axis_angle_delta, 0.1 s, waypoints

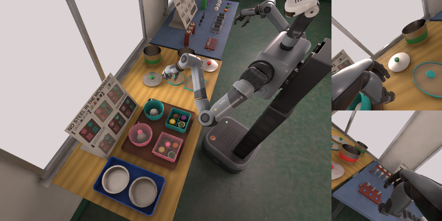R 468 -419 237, 24 8 -97, 91 34 25, 26, tips 17 17 123, 26 76 125, 6 43 74, -13 41 66. L 529 301 143, 1 0 -100, -90 -44 0, 38, tips 17 -20 124, 26 -74 125, 6 -74 125, -13 -40 66. Base. Camera -39 942 1026, 39 -40 -83, -73 -69 -1

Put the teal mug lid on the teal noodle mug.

right position: 0.0 -0.1 0.0; rotation: 0.94 0.09 0.32 0.1; gripper: 2.5; thumb: 0.0 0.0 0.0; index: 0.0 0.0 0.0; middle: 0.0 0.0 0.0; ring: 0.0 0.0 0.0
left position: 4.4 -9.0 -0.5; rotation: -0.09 -0.48 0.87 1.0; thumb: 0.0 0.0 0.0; index: 0.0 0.0 0.0; middle: 0.0 0.0 0.0; ring: 0.0 0.0 0.0
base: 0.0 0.0 0.0
